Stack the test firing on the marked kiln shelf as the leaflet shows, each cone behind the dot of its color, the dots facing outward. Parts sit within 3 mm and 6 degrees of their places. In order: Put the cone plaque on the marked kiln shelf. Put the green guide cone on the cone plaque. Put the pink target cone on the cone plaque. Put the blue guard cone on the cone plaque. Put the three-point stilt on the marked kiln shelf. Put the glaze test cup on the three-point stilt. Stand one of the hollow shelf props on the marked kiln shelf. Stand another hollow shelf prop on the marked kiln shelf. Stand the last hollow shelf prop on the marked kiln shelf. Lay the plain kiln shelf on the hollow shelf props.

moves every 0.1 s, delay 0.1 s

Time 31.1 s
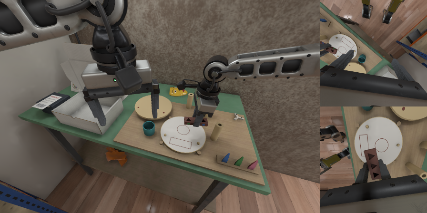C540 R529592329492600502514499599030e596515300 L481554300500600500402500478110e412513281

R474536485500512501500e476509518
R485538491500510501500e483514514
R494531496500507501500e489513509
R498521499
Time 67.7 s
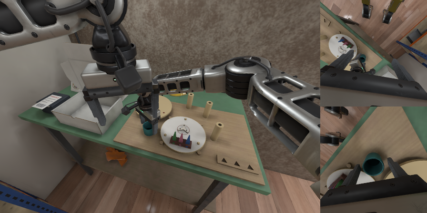C540 R485612341500600500432500573078e550535316 L481553300500600500402500478110e412513281

R500505500
hold
hold
R500500500500500500460
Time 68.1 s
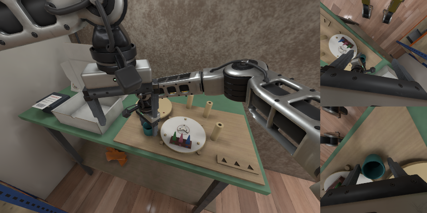C540 R485613341500600501432500573078e549536316 L481553300500600500402500478110e412513281

R500500500500500500460
R500500500500500500460
R500500500500500500490
R500496500500500500490
R500490500500500500490
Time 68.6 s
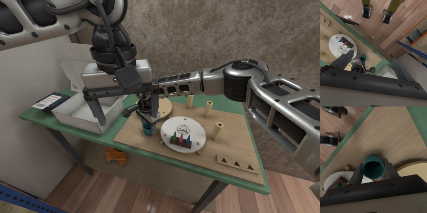C540 R485613341500600501432500573055e549536316 L481553300500600500402500478110e412513281

R503480500
R509468500
R520465501
R533471501
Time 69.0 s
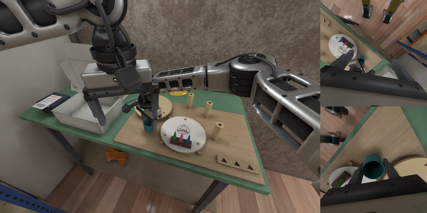C540 R488603341500600501432499573055e555529316 L481553300500600500402500478110e412513281

R543482501e539485495
R547490501
R548496501
R549501501
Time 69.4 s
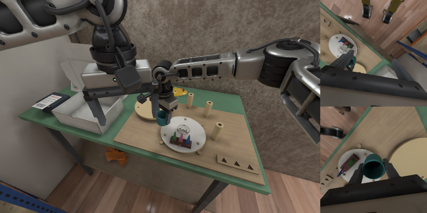C540 R506596342500600501432499573055e574525313 L481553300500600500402500478110e412513281

R546505502
R540510502
R527513501
R513514500
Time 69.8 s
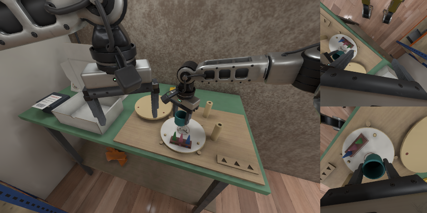C540 R525599342500600501432499573055e587527308 L481553300500600500402500478110e412513281

R503510500
R500505500
hold
hold
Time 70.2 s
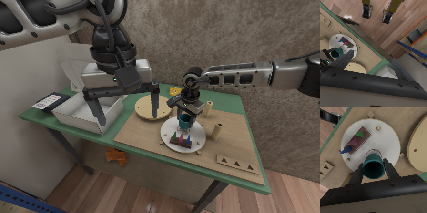C540 R526603342500600501432500573055e587528308 L481553300500600500402500478110e412513281

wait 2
R499503500
R499507500
R499509499
R500507499
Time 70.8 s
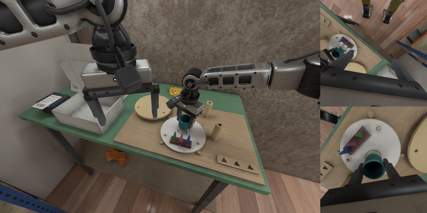C540 R526605342500600501432500573055e586529309 L481553300500600500402500478110e412513281

R500504500
R500502500
R500501500
hold
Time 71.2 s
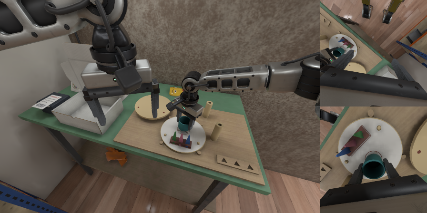C540 R526606342500600501432500573055e586530309 L481553300500600500402500478110e412513281

hold
R500500500500500500523
hold
hold
hold
